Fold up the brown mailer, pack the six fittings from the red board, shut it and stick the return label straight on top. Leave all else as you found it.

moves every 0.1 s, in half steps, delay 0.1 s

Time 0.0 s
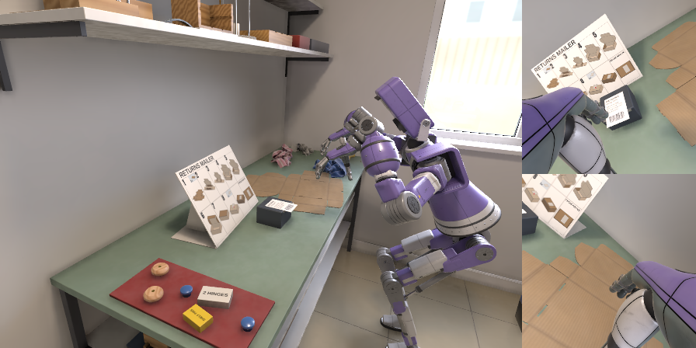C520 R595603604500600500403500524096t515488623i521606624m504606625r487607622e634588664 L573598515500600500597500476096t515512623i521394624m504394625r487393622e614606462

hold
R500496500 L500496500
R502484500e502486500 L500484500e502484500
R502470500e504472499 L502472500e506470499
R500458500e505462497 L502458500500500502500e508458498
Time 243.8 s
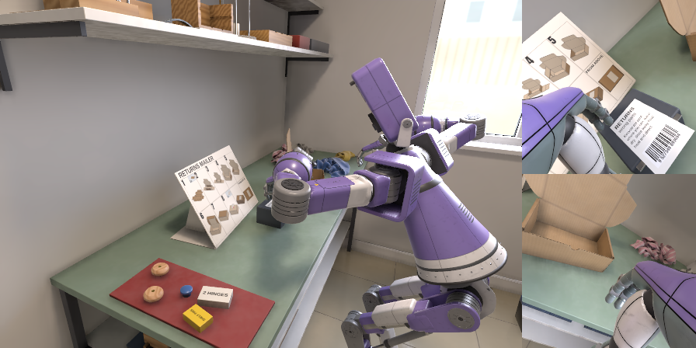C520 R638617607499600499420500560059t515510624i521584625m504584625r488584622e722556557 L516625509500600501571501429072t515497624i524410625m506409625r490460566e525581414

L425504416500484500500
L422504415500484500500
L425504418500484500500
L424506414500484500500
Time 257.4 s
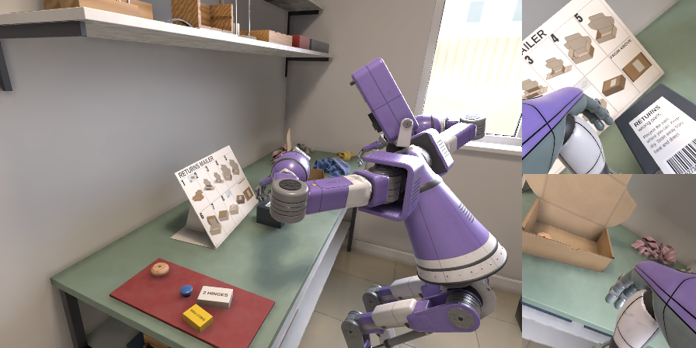C520 R638617607499600499420500560059t515510624i521584625m504584625r488584622e722556557 L509625507500600500585500447072t515496624i524410626m506410625r490460566e523582415

L422506421500494500500
L422506421
L420504419500496502500
L422504421500496502500
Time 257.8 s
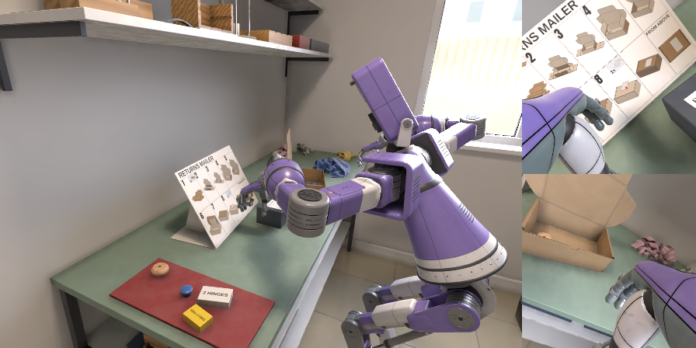C520 R638617607499600499420500560059t515510624i521584625m504584625r488584622e722556557 L492626490500600500586500449072t515496624i524410626m506410625r490460566e533582402

L422506421500496500500
L422506423500496500500
L422504421500496500500
L424504422500496500500
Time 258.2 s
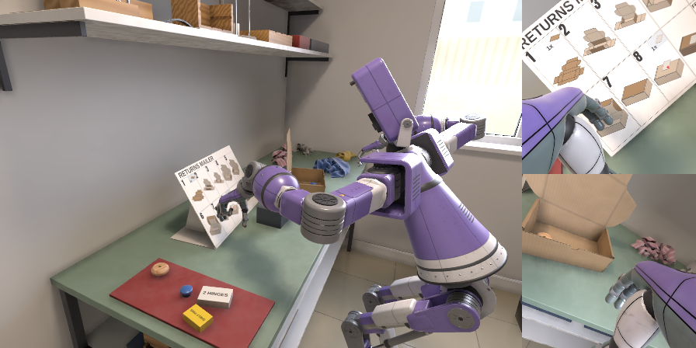C520 R638617607499600499420500560059t515510624i521584625m504584625r488584622e722556557 L476627473500600500587500452072t515496624i524410626m506410625r490460566e538581397

L422504421499494502500e505504495
L424506422e498506500
L422506421500496500500
L422504421500496500500
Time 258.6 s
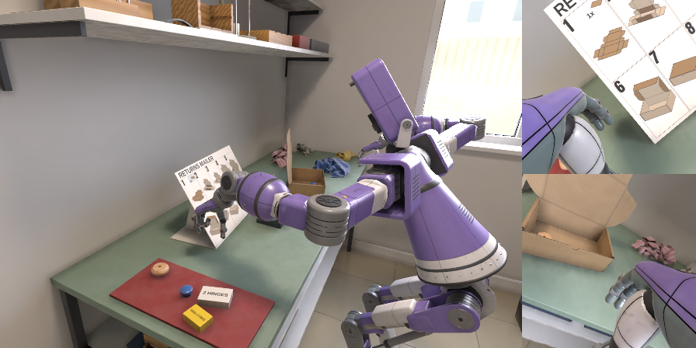C520 R638617607499600499420500560059t515510624i521584625m504584625r488584622e722556557 L459628456500600500589500454072t515496624i524410626m506410625r490460566e538581397

L422506423500496502500
L421506425499496502500
L418504436499496502500e459504543
L413504468498496500500e446500570
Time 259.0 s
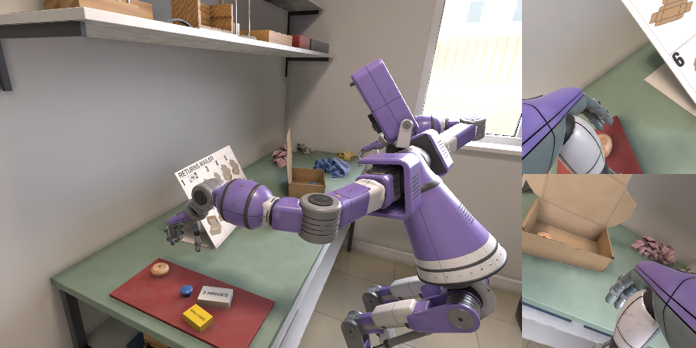C520 R638617607499600499420500560059t515510624i521584625m504584625r488584622e722556557 L442629439500600501590500457072t515496624i524410626m506410625r490460566e531583404

L414502501498496500500
L436498514499496502500
hold
hold
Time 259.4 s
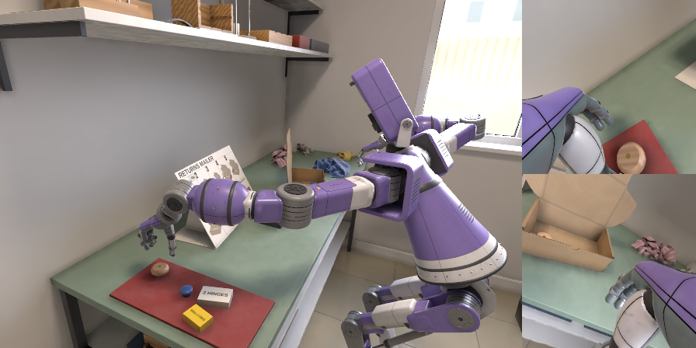C520 R638617607499600499420500560059t515510624i521584625m504584625r488584622e722556557 L427630438500600501591500459072t515496624i524410626m506409625r490460566e521583419

L500500500
hold
hold
hold
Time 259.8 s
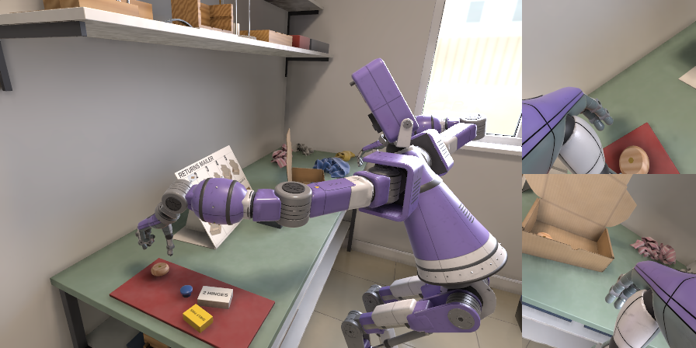C520 R638617607499600499420500560059t515510624i521584625m504584625r488584622e722556557 L427630438500600500591501459072t515496624i524410626m506409625r490460566e522583419

L496542501
L495584503
L497594503
L498568500
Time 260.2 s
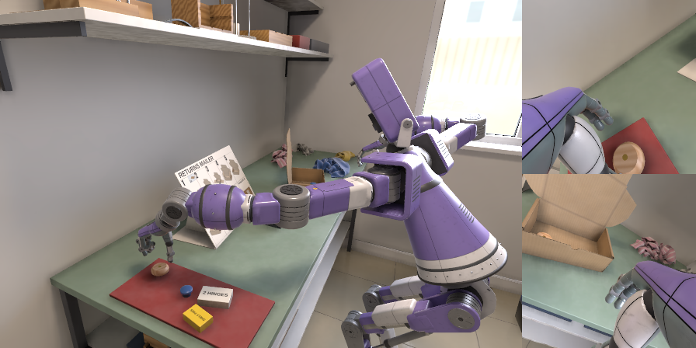C520 R638617607499600499420500560059t515510624i521584625m504584625r488584622e722556557 L426641439500600500591500459072t515496624i524410626m506409625r490460566e521588421

L500538500
hold
L500500500
hold
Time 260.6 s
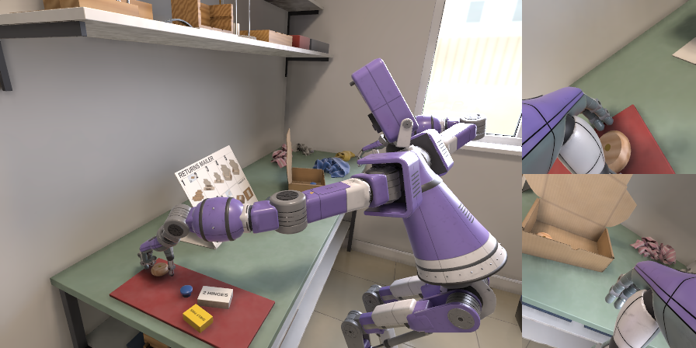C520 R638617607499600499420500560059t515510624i521584625m504584625r488584622e722556557 L426648439500600500591501459072t515496624i524410626m506409625r490460566e520590423

Lt500496500i500501500m500503500
Lt500494500i500503500m500505500
Lm500505500
Lt500495500i500503500m500505500
Lt500495500i500504500m500505500
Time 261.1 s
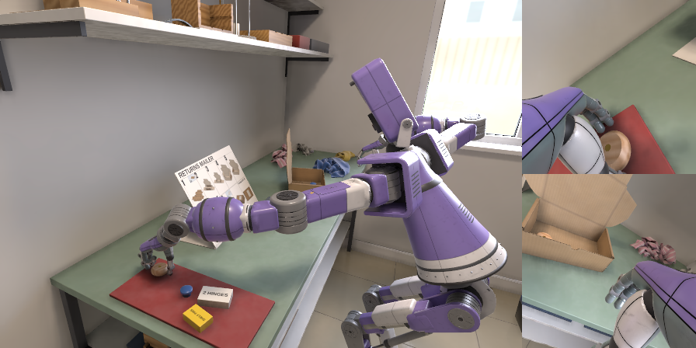C520 R638617607499600499420500560059t515510624i521584625m504584625r488584622e722556557 L426648439499600500591501459062t515491624i524413626m506415625r490460566e520590422

Lm500505500
Lt500496500i500504500m500505500
Lt500496500i500504500m500505500
Lt500496500i500504500m500505500
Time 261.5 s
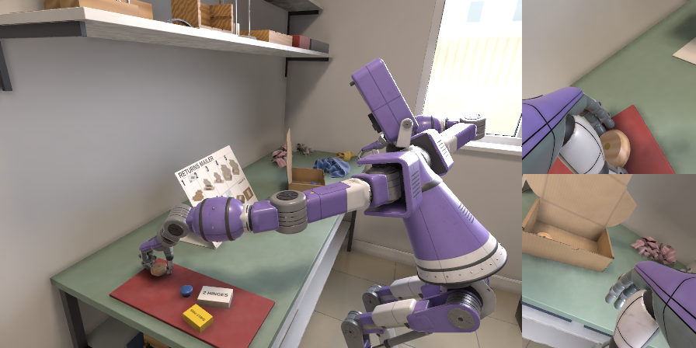C520 R638617607499600499420500560059t515510624i521584625m504584625r488584622e722556557 L426648439499600500591501459053t515486624i524417626m506420625r490460566e520590422

Lt500496500i500505500m500505500
Lt500501500i500505500m500499500
Li500506500m500499500
Li500506500
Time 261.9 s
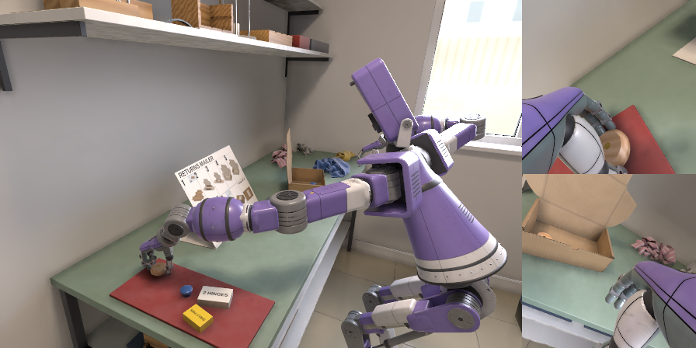C520 R638617607499600499420500560059t515510624i521584625m504584625r488584622e722556557 L426648439499600500591501459049t515486624i524423626m506421626r490460566e520590422

Lt500497500i500501500m500502500
Lt500491499i499501499m500504499r500500498
Lt501490499i499501499m500504499r500500497
Li499504499m500504499
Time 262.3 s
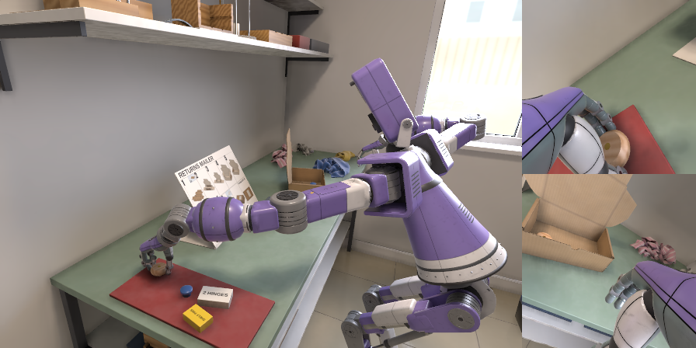C520 R638617607499600499420500560059t515510624i521584625m504584625r488584622e722556557 L426648439499600500591501459047t515485624i524423625m506423625r490460564e520590422

L500492500r500500497
L504454499r500500497
L513416495500502500500
L544424478500506500500r500500497
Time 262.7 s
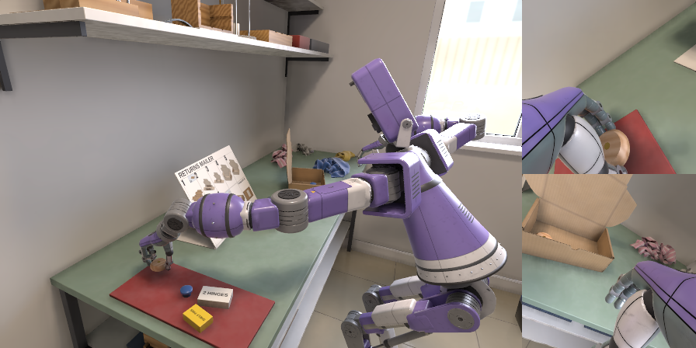C520 R638617607499600499420500560059t515510624i521584625m504584625r488584622e722556557 L427639438499600500591501459046t515485624i524423625m506423625r490460561e522586419

L577454470500508500500
L598478489500510498500
L603490523501512498500t500493499r500499499
L593494557501514498500
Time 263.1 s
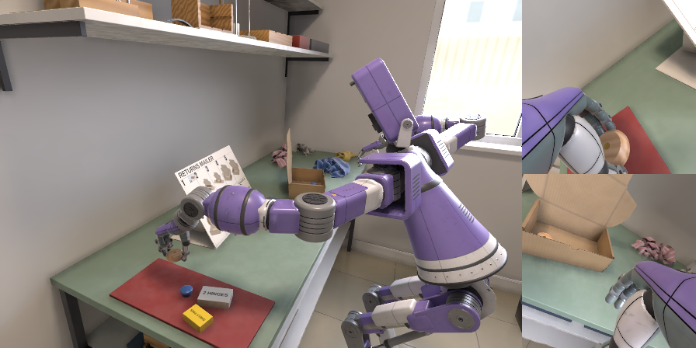C520 R638617607499600499420500560059t515510624i521584625m504584625r488584622e722556557 L445632437499600500588501453046t515485624i524423625m506423625r490459558e536582399

L586496577501512498500
L578496585501512498500r500499499e518500481
L578494585501512498500e513502486
L577494584501512498500e506500492
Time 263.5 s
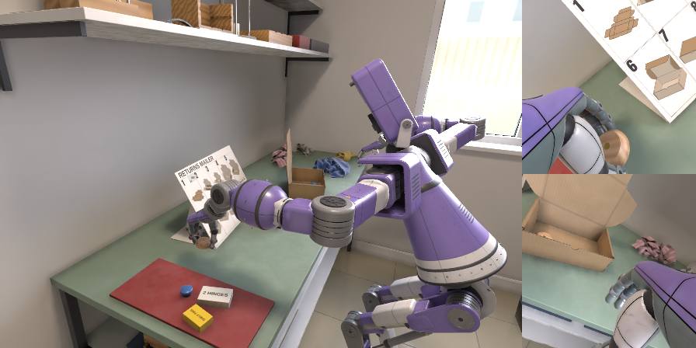C520 R638617607499600499420500560059t515510624i521584625m504584625r488584622e722556557 L463631454499600500583501445046t515485624i524424625m506423625r490458557e541581394

L577494584501510498500e500498500
L580494587500512498500e495500505
L577494584500512500500e488502509
L577494584500512500500e483504515
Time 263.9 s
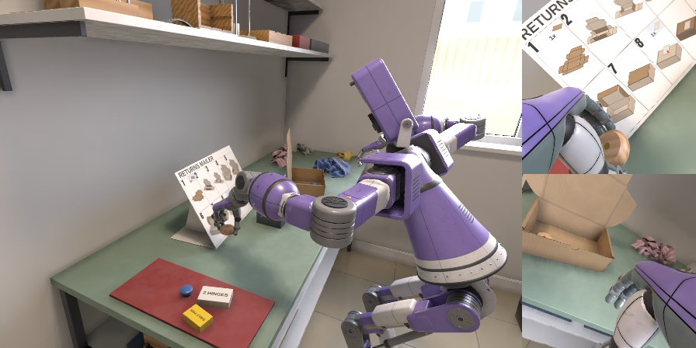C520 R638617607499600499420500560059t515510624i521584625m504584625r488584622e722556557 L480629472499600500579501438046t515485624i524424625m506423625r490458557e541581394

L577492584501510498500
L577492584501510498500
L577494584500512500500
L577494584500512500500
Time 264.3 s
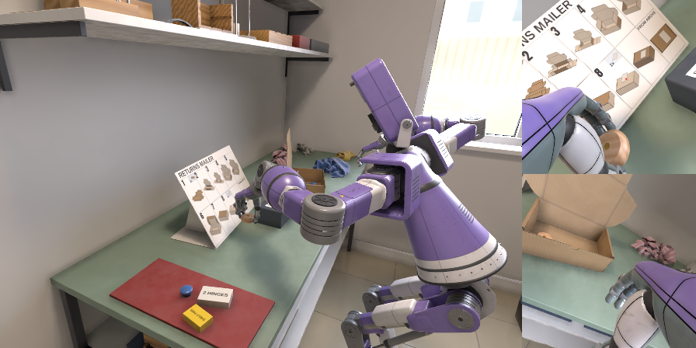C520 R638617607499600499420500560059t515510624i521584625m504584625r488584622e722556557 L494628488499600500574501433046t515485624i524424625m506423625r490458557e536582398

L577494582500510498500
L580492585500512498500e450504564
L577494584500512500500e451498576
L575492582502510500500
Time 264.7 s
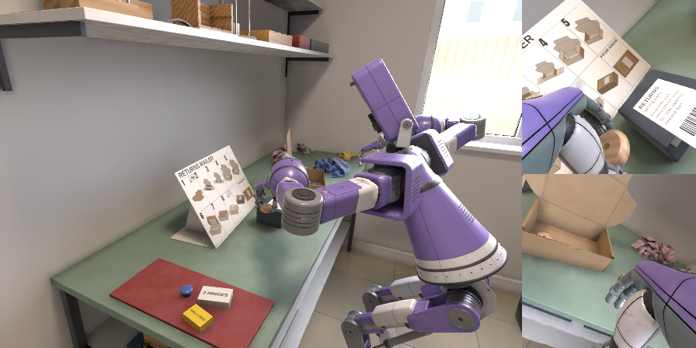C520 R638617607499600499420500560059t515510624i521584625m504584625r488584622e722556557 L513626508500600500568500427046t515485624i524424625m506423625r490458557e524583414

L577494584502512500500
L579494583500512498500
L577492584500512500500e467498614
L578492585500510500500e475492622
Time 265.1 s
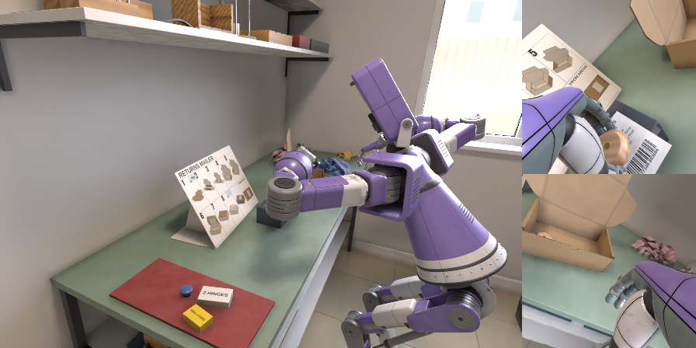C520 R638617607499600499420500560059t515510624i521584625m504584625r488584622e722556557 L527625523500600500562500422046t515485624i524424625m506423625r490458557e517584430

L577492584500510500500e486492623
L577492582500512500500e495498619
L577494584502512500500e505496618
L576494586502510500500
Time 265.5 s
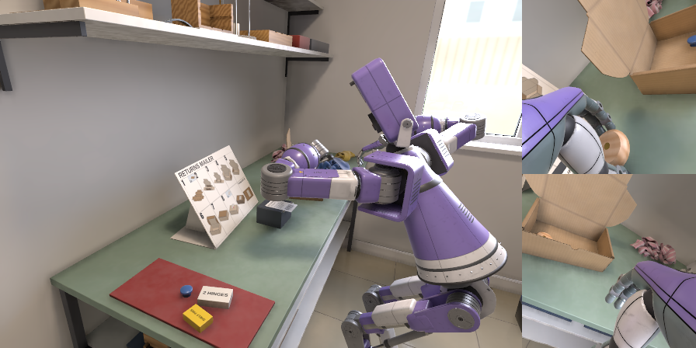C520 R638617607499600499420500560059t515510624i521584625m504584625r488584622e722556557 L546623544500600500555500416046t515485624i524424625m506423625r490458557e514582462

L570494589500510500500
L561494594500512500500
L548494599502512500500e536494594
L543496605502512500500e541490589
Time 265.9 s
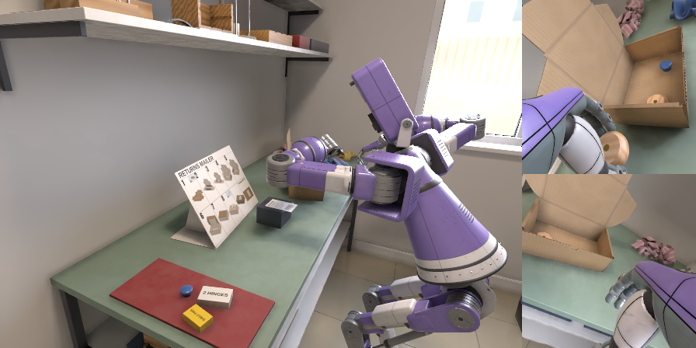C520 R638617607499600499420500560059t515510624i521584625m504584625r488584622e722556557 L559622564500600500548500412044t515484624i523426625m506423625r490458557e521581486

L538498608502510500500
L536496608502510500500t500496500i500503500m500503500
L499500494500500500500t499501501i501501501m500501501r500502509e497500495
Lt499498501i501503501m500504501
